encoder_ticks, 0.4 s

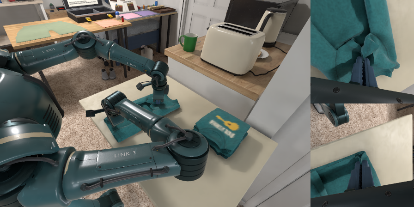R joints 90 34 -102 127 -104 48 -79, 324 22 22, 4 53 -85, 5 84 53, 3. L joints 101 -10 -118 53 -77 78 -163, 561 -37 33, 18 19 -97, 65 71 26, 3. Torso joints 260. Base. Camera 145 -469 553, 50 55 -67, 75 -66 3
3072,2430,884,3498,869,2600,1148,3,3203,1931,708,2647,1173,2938,196,3,260,0,0,2048

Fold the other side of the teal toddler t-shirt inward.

3043,2449,891,3504,836,2552,1147,2,3186,1910,709,2581,1177,2953,159,2,260,0,0,2048
